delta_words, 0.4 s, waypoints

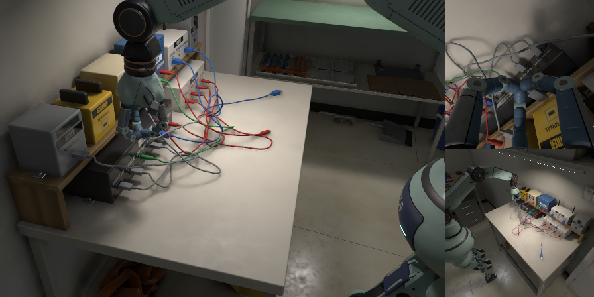R -158 433 713, -7 100 2, -100 -7 7, 0, tips 0 -7 132, 9 3 133, -4 3 133. Base. Camera 565, 2 54 84, 100 -4 0

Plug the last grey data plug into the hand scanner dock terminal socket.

R left 15 down 2 away 3 cw 3 tipleft 1 open 1t500510492i484493487m515490486 B500500500
